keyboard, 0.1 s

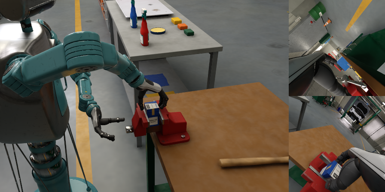R 15 611 909, 0 100 0, 98 0 22, 62, tips 15 7 124, 21 82 125, 4 85 125. L -133 714 896, 96 4 -29, 29 -8 95, 96, tips 15 12 123, 21 -106 124, 4 -106 125. Camera 756, -1 53 85, 100 2 0

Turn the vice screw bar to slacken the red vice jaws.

R> f1 x8 thumb 0 2 0 index 0 -1 0 middle 0 -2 0 L> d5 f1 s1 i2
